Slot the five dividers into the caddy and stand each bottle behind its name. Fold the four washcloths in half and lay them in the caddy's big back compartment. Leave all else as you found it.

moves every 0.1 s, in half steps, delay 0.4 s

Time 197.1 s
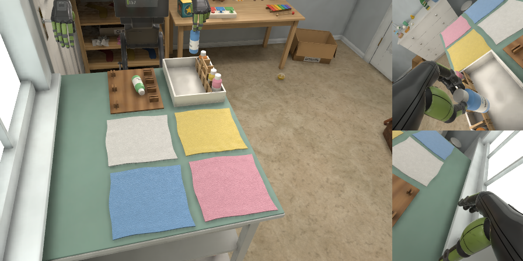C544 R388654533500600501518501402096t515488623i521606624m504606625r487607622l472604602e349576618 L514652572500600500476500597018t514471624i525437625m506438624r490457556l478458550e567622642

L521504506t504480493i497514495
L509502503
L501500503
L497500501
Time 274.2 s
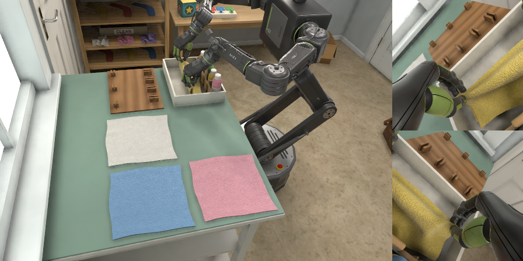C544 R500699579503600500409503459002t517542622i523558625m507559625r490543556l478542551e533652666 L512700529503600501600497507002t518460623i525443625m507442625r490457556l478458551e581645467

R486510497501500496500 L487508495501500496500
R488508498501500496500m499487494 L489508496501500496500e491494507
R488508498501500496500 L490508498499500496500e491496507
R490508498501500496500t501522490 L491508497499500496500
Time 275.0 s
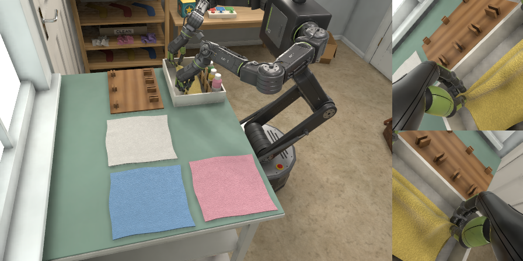C544 R494705577510599502409510459002t517542622i523558625m507558625r490543556l478542551e531654661 L506705527510599502599490507002t518460623i525443625m507443625r490457556l478458551e577646471

R496504501501502498500 L496504499501500498500
R498500499 L498502499t501474488
hold
hold
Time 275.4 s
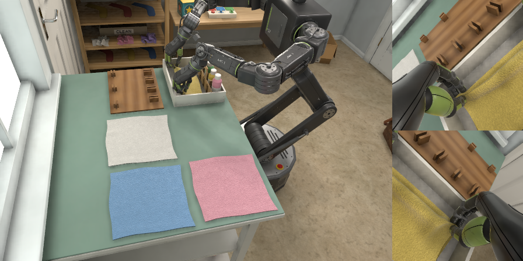C544 R491707577512599503410513459002t517542623i523558625m507558625r490543556l478542551e531654659 L504707526513599503599487507002t518460623i525443625m507443625r490457556l478458551e576647472

Rt501520491i498489496m498489495r500500499
Rt500515494i499491497m498491496 Lt501474488
Rt499511496i499493498m499493497r500499502l500499501 Lt500481492i497511496m499509496r500500502l500501501
R501498503t499499500i500499500m500499499r500498506l501499503 Lt498496498i498502499m499501499r500501503l501502505
R501496503t498492501i500503500m500503500l501498507 L501500498t497506501i499496500m500495500r500502508l500501506
R503494503t498489501i500506500m500506500r500499507l501499505 L503498499t497508501i499495500m500493500r500501505l501502507
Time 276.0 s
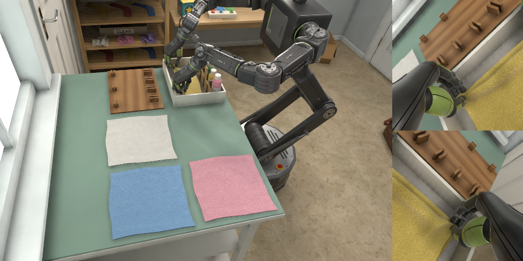C544 R491707576513599503409513460002t517541623i523558625m506558625r490543556l478542551e530655658 L503707526513599504599487507002t518460624i525443625m507444625r490457556l478458551e576647472

R504494501t498488501i500508500m500507500 L503496499t497511501i499492500m500489501
R504494499m500508500r500499503l500500502 L503494499i500494500m500488502r500500502
R503492499t500496500m499508500r500500502 L501492498t500506500i500495500m499485502r500500502l500500501
R501492498t500497500i500503501m499509501l500500502 L501492498i500497500m499484502r500500502
R500492500m499509501 L498492499t501502500i500497500m499483502r500500502
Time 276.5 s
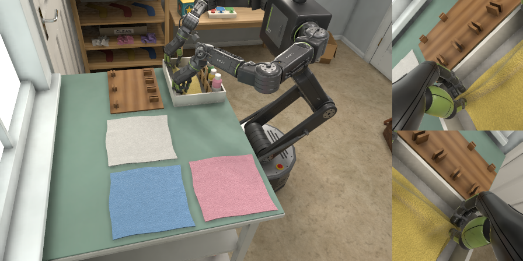C544 R491707577513599503409513460014t515532624i523562625m507561625r490540563l479540557e531655659 L503707527513599503599487507011t515467625i524439625m506444623r490459563l479461558e576647472

R500490500t500497500i500503500m500509501 L496490499t500502500i500497500m500483502
R498486499l500499501 L494484498m500484501
R496482499t500497500i500503500m501507501 L495480496t500503500i500497500m500484501
R496476499e496482499 L493476495m500485501
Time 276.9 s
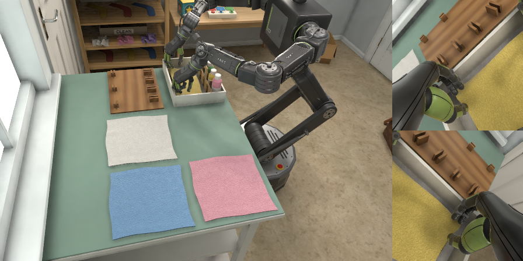C544 R492706577513599503409513460025t515527624i523567625m506567624r490540566l478540558e530654659 L504706527513599503599487507024t515474625i523433625m506436624r490459565l479461559e576647472

R498472499t500497500i500502500m500506501 L492472497t500503500i500497500m500486502
R498472499m500501500 L496472501m500494501
R500472500t501497500i500503500m500498500 L499470502t500503500i500497500m501497501
R500468500499498502500m500496499 L502468501499500502500m501506500
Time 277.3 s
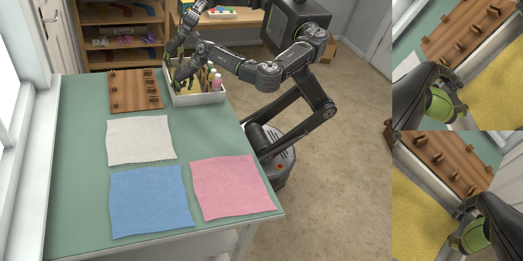C544 R492703577513599503409513460033t515524624i523570625m506573625r490540566l478539560e530653659 L504703527513599504599486507032t515476625i523430625m506429624r490459566l479461560e576645472

R500464500499498504500t500497500i500504500m500499500 L502466501499500504500t500503500i500497500
R500462500498500506500 L500462500498500506500m500506499e501478498
R500462500497500508500t500496500i500503500m500503500 L498460499497500508500t500504500i500497500m500501500
R500460500498500510500t500497500 L500460500498500510500
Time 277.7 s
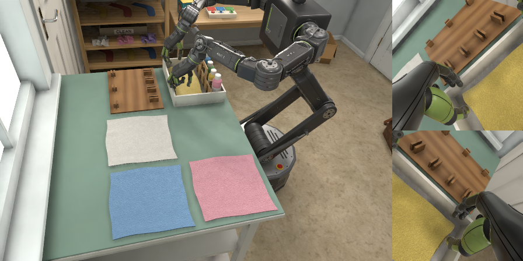C544 R490698576513599503409513460039t515521624i523572625m506577626r490540566l478539560e529650659 L502698526513599504599486507042t515479625i524427625m506416626r490459566l479461560e576643472

R500462500498500510500t500498500 L502460501498500510500
R502466501 L502466501497500508500
R502476501499500504500 L502476501
R502488501 L500488500499500502500
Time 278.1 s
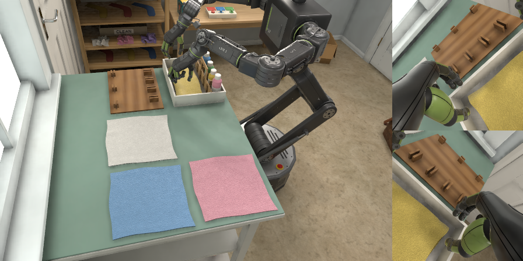C544 R490690576509600502409509459044t515518624i523576625m506576626r490540566l478539560e529647659 L502690526509600502599491507044t515482625i524424625m507423625r490459566l479461560e576639472

R500496500499500502500
L502498501
hold
hold
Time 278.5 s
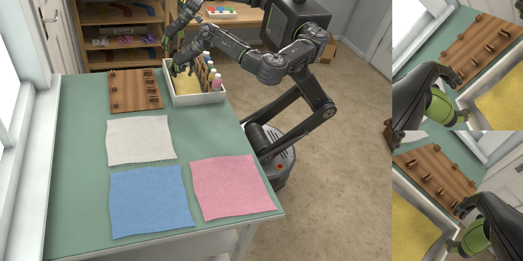C544 R490683576504600501409504459047t515516624i523577626m506578625r490540566l478539560e529644660 L501683526504600501600496507047t515484625i524423625m507422626r490459566l479461560e577637471

hold
R504498501
R504498499
hold
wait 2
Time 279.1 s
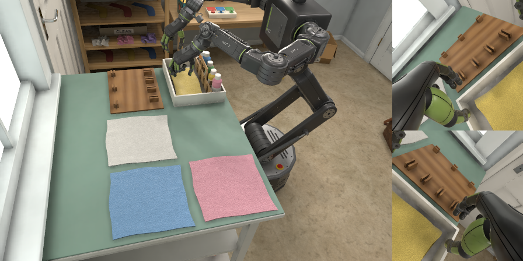C544 R489683576503600501409503459047t515516624i523577626m506578625r490540566l478539560e530644660 L501683526503600501600496507047t515484625i524423625m507422626r490459566l479461560e577636471

B500502500
B502509500
B503520500
B505530500
B506539500
B508547500
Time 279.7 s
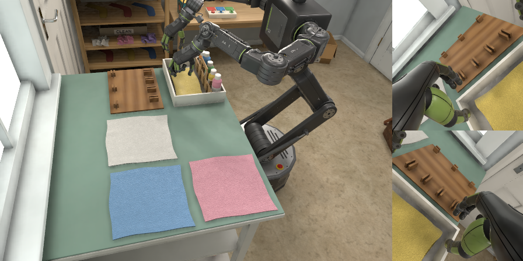C544 R490683576503600501409503459047t515516624i523577626m506578625r490540566l478539560e530644659 L501683526504600501600496507047t515484625i524423625m507422626r490459566l479461560e577636469

B509554499
B509558499
B510561499
B510563500
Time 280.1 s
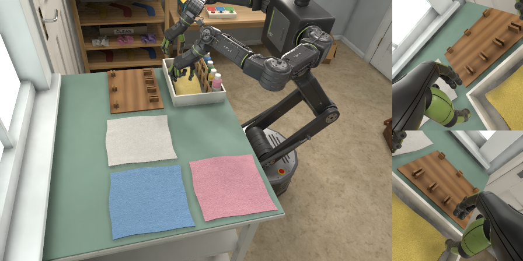C544 R491683561503600501409503459047t515516624i523577626m506578625r490540566l478539560e531644642 L502683511504600501600496507047t515484625i524423625m507422626r490459566l479461560e579637453

B510563500
B510562500
B510558499
B508553499
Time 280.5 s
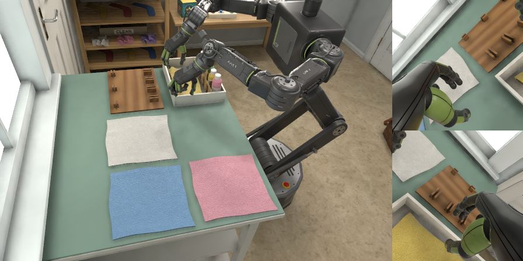C544 R493683539503600501409503459047t515516624i523577626m506578625r490540566l478539560e533644623 L504683489504600501600496507047t515484625i524423625m507422626r490459566l479461560e580636434

B507546500
B506538500
B505528500
B503518500
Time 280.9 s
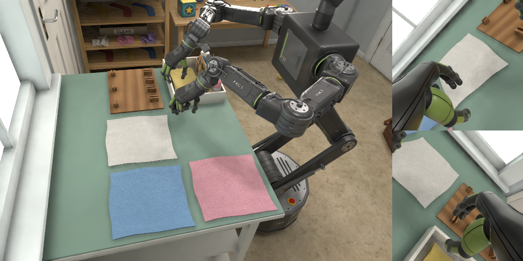C544 R495683512503600501409503459047t515516624i523577626m506578625r490540566l478539560e535644596 L506683462503600501600496507047t515484625i524423625m507422626r490459566l479461560e582636407

B501509500
hold
hold
hold
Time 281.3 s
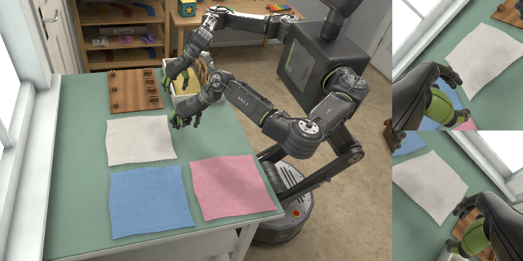C544 R496683495503600501409503459047t515516624i523577626m506578625r490540566l478539560e537644580 L508683444503600501600497507047t515484625i524423625m507422626r490459566l479461560e583636390

hold
hold
hold
hold
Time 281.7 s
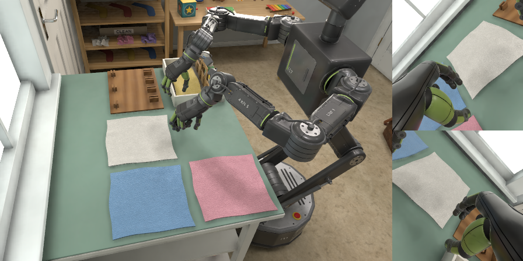C544 R497683493503600501409503459047t515516624i523577626m506578625r490540566l478539560e537644577 L508683443503600501600497507047t515484625i524423625m507422626r490459566l479461560e583636388

hold
R496500501 L496500501
R486504497t500499500i500501500 L486504497i500499500
R472512494499500502500 L472512494499500502500
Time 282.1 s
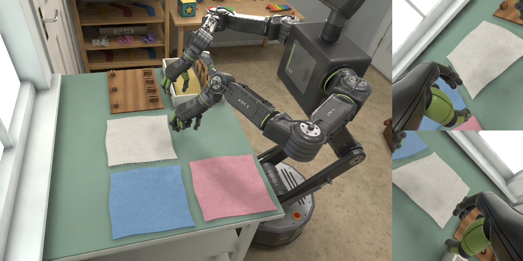C544 R496683493503600501409503459047t515516624i523577626m506578625r490540566l478539560e537644577 L508683443504600501600496507047t515484625i524423625m507422626r490459566l479461560e583636388

R460518492m500501500 L460516492t500501500
R448522490499500502500 L449520488499500504500
R443524488499500504500i500501500 L443522488i500499500m500499500
R441524487 L442526485499500504500
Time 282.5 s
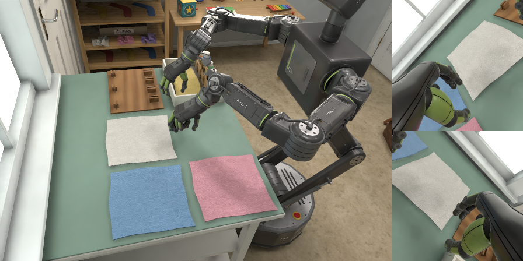C544 R493685492503600501409503459048t515515624i523578626m506578625r490540566l478539560e536645576 L505685442503600501600497507047t515484625i524422625m507422626r490459566l479461560e582637389

R441524487499500504500t500499500 L441524487
R441524487 L441524487501500504500e472510535
R440524489501500504500 L443522488500498506500
R445524488501500504500e497506456 L447522487
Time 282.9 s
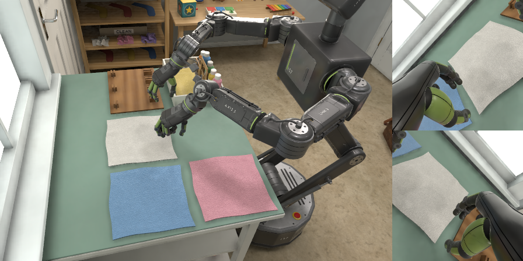C544 R482689490502600500409502459049t515515624i523579626m506579625r490540566l478539560e535647571 L494689440502600500600498507049t515485625i524421625m507421626r490459566l479461560e579640392

R453524489499500504500e499506461 L453524489499500504500
R464526493499500504500e498510465 L462526493
R474530495 L474526495
R482526496 L484524496
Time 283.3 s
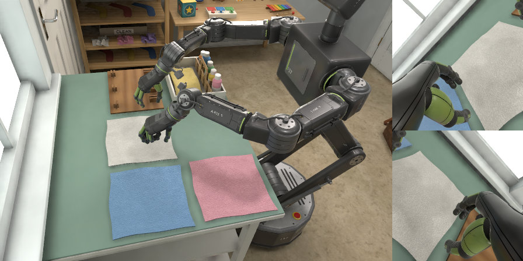C544 R467696487500600500409500459050t515514624i524579626m506579625r490540566l478539560e534650560 L479696437500600500600500507049t515485625i524421625m507421626r490459566l479461560e572643402

R491524497 L491526497
R494524498 L492524497
R494522498 L494520498
R496514499 L496514499
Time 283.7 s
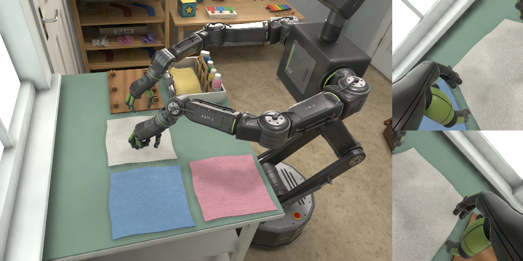C544 R461703485499600500409499459050t515514624i523579626m506579625r490540566l478539560e534652554 L472702435499600500600501507049t515485625i524421625m507421626r490459566l479461560e568647408

R498506499 L500508500
hold
hold
R504498501 L502498501
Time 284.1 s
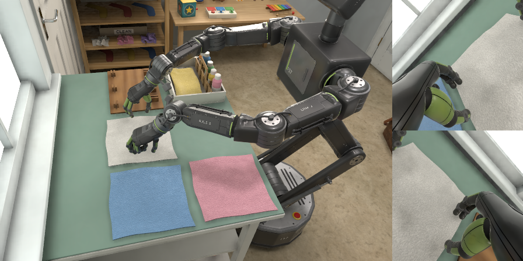C544 R459707485499600500409499459050t515514624i524579626m506579625r490540566l478539560e534654552 L471707434499600500600501507049t515485625i524421625m507421626r490459566l479461560e568649410

L502498501
hold
R502502501 L502502501
R502508501 L502506501
R501514498 L502512501
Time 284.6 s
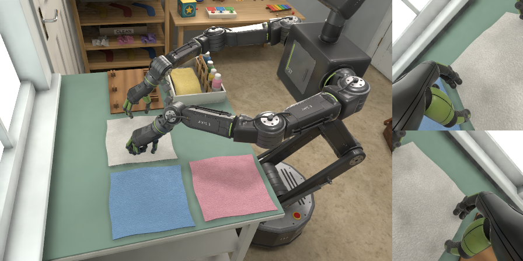C544 R459708485498600500409498459050t515514624i524579626m506579625r490540566l478539560e534655551 L470708434499600500600501507049t515485625i524421625m507421626r490459566l479461560e567650410

R501516498 L500516500
R500516500 L501518498
R500512500 L501514498
R502508501 L502508501
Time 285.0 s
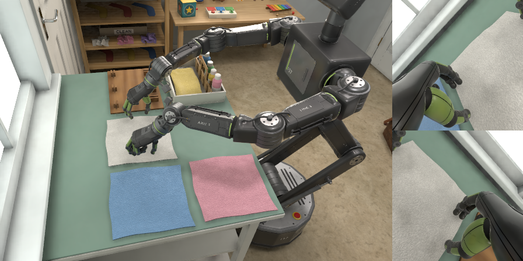C544 R458709485498600500409498459050t515514624i524579626m506579625r490540566l478539560e534655551 L470709434499600500600501507049t515485625i524421625m507421626r490459566l479461560e567651411

R504506501 L502504501
R504504501 L504504501
R502504501 L504506501
R502504501
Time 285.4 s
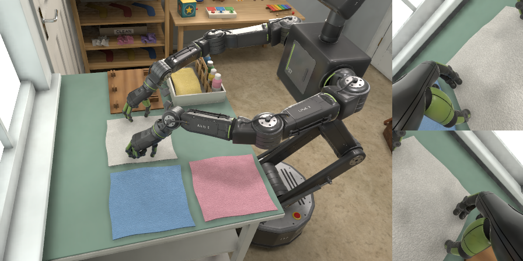C544 R458713484498600500409498459050t515514624i523579626m506579625r490540566l478539560e535657549 L470713434499600500600501507049t515485625i524421625m507421626r490459566l479461560e567653412

L502502501
hold
Rm500501500
Lt501501500
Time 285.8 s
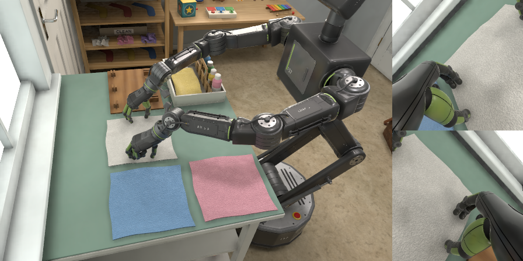C544 R458715484498600500409498459050t515514624i523579626m506579625r490540566l478539560e535658549 L470715434499600500600501507049t515485625i524421625m507421626r490459566l479461560e567654413

hold
Rt500501500 Lt501500500
L504500501
Lt500499500m500501500
Rt501507500i500496500m500497500r500500499l501500499 L503502499t501494499i500503500m500504499r500500499
Rt501514498i500493499m500494499r500500497l501500497 L502500501t501489498i500505499m499506498r500500497l501500497
R502502501t501518497i499491499m500492498 Lt501486498i500507499m499507498
Rt501514498m500493499r500500497l501500497 Lt500489499m500505499r500500497
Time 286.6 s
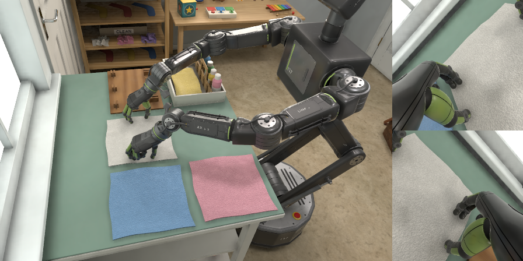C544 R458715484499600500409498459050t515514624i523579626m506579625r490540566l478539560e535658549 L470715434498600500600502507049t515485625i524421625m507421626r490459566l479461560e567654413

Rt500506500i500496500r500500497l501501497 Lt500496500r500500497l501499497
Rt500501501l500500498 Lt500500501l500500498
Rt500497501i501500500m500500501r500500499l501500500 Lt500502501m500500501r500500499l500500499
Rt499493501i500503500m500503501r500500502l500500502 Lt500505501i500499501m500498501r500500502l500500502
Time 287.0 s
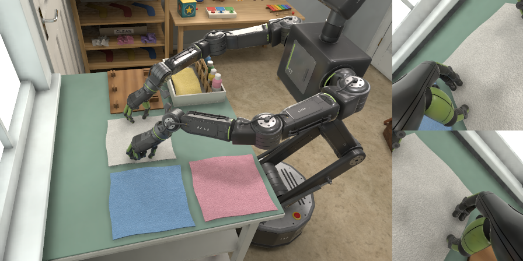C544 R458715484498600500409498459031t516526623i523572625m506573624r490540563l479539557e535658549 L470716434499600500600501507034t516475623i524426625m506427624r490459563l479461557e567654413

Rt499490501i500505500m500504501l500500502 Lt499507501i500498501m500496501r500501503l500500504
Rt499490501i500505501m500505501r500500502 Lt499508501r500501503
Rt499490501r500500502l500500502 Lt499508500i500498500r500500502
Rt500490501i501503501m500504501r500500502 Lt500507500i500498500r500500502l500500501
R504500501t500490501r500500502l500500502 Lt500507500i500498500
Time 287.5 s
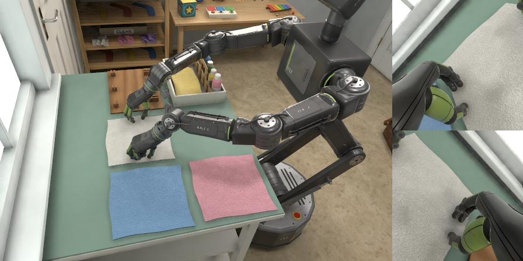C544 R458715484498600499409498459029t516527623i523571625m506571625r490540562l479539556e535658549 L470715434499600500600501507032t516475624i524427625m506428625r490460562l479461556e567654413

Rt500493501i501500500m500501500 Lt500502500i500499500
Rt500498501i500499500 Lt500494500i500503500m500502500r500499500
Rt500506499i500496499m500497499r500500499 Lt501488498i500506499m500504499r500499498l501500498
Rt501511498i499494499m500495499r500500497l501500497 Lt501482497i499508499m500507498r500500497
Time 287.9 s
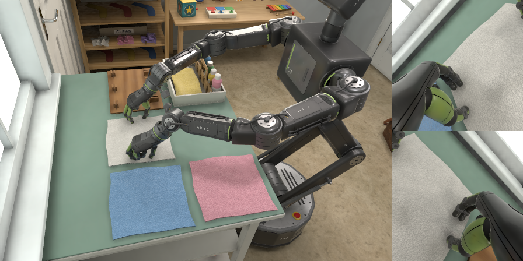C544 R458715484498600499409498459038t515522624i523575626m506574625r490540565l479539558e535658549 L470715434499600500600501507040t515480624i524426625m506425625r490460565l479461559e567654413

Rt501513498i499493499m500494499 Lt501481496i499509498m500508498r500500497l501499497
Rt502519496i499492498m500492498r500500497 Lt501488498r500500497
Rt502518495i499491498m500491498r500500497l500500498 Lt500495499i500505499m500504500r500500497l501500498
Rt501514496i499492498l500500498 Lt500501501i500502501r500500497l500500498
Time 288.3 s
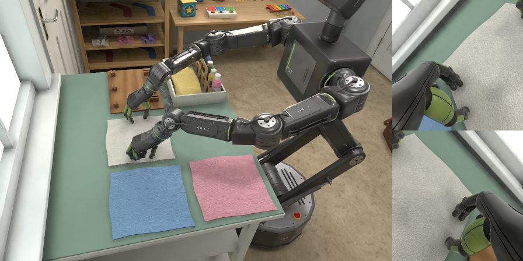C544 R458715484498600499409498459040t515520624i524574626m506575625r490540566l479539559e535658549 L470715434499600500600501507037t515478624i524427625m506427625r490460565l479461559e567654413

Rt500506499i500495500r500500497l500501498 Lt499503501m500501501r500500497l500500498
Rt499500501m500498500r500500497l501501498 Lt499504502l500500498
Rt499496502m500499501l500501498 Lr500499498l500499498
Rt499495502r499501498l500501498 Lt499503501
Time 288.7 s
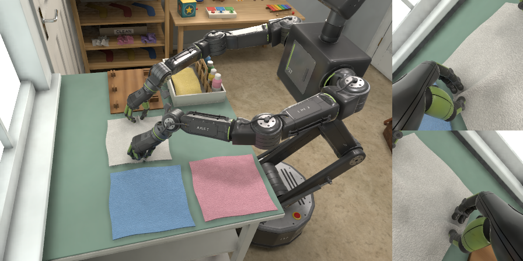C544 R458715484499600500409498459014t517537621i523565624m506566623r490540562l479539556e535658549 L470716434499600500600501507011t516462621i523436623m506435623r490460561l479460556e567654413

Rt499494502i500500501m500500501 Lt500502501i501500500m500500501r499498500l500499500
Rt499497502i500499501r499502499l500501499 Lt500501500r499499502l500500502
Rt500500501i500498500m500499500 Lt500496500i500502500m500503500
Rt500504499i500497499m500498500 Lt501491497i499505499m500505498r500499500l501500500
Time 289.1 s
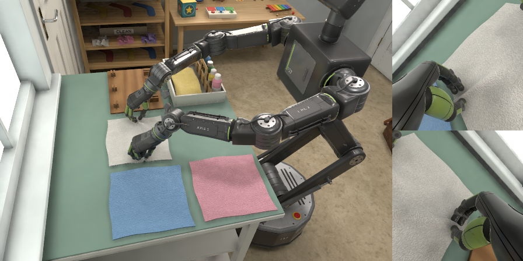C544 R458715484498600499409498459007t516540621i523562624m506562623r491540558l479540553e535658549 L470716434498600500600502507014t516465623i523437625m506435624r490459558l479460553e567654413

Rt500507498i500494498m500495499r500501499 Lt501484495i499509498m499508497r500499498l500500498
Rt501509497 Lt502483493i499510497m499509496
Rt501513495i499492498m499493497 Lt501486494i499509497m499507497r500499498l500499498
Rt502516493i499491497m499492497 Lt501486494i499509497m500507498r500500498
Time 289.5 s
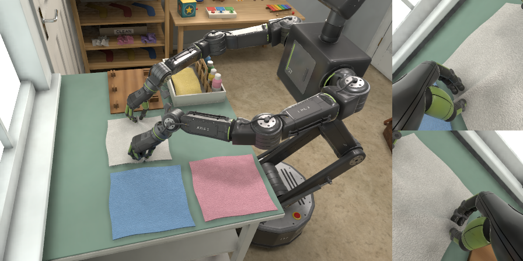C544 R458715484498600499409498459009t516537623i523561625m506562624r490542557l478541552e535658549 L470715434498600500600502507012t516464623i523437625m506437625r490458560l478459554e567654413

Rt502518493i498490497m499491497l500500499 Lt501485494i498510497
Rt502518492 Lt501484493i498511497m500507498r500500499l500500499
Rt502519492i498489497m500492497r500501499 Lt501483492i498512496m500508497
Rt502520491i498488496m500491496 Lt501482492i498513496m500509497
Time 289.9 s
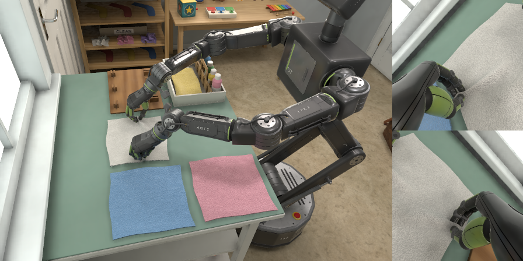C544 R458715484498600500409498459002t516541621i523558624m506558623r490542556l478542552e535658549 L470716434499600500600502507000t517456621i523441624m505443622r490457557l478458552e567654413

Rm500490496
Rt502521491 Lm499509496
Ri498488495 Lt501480491i498513495m499510496
Rm499490495
Rt503522490i498487495m499489495 Li498514495
Lm500510495
hold
Lt501479490m499510495
hold
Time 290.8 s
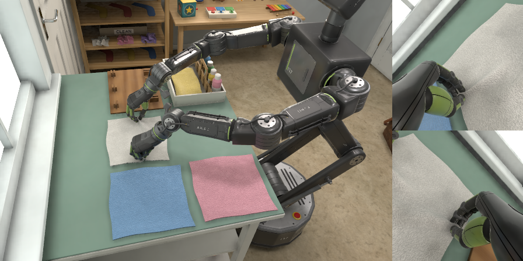C544 R458715484498600499409498459000t516542622i522557625m506556624r490543556l478542551e535658549 L470715434498600500600502507000t517457622i523442625m506445624r490457556l478458551e567654413

Li497514494
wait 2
R501498503 L504498499
R501496503 L504496499
L503494499
R502494501i499486495 L502492501
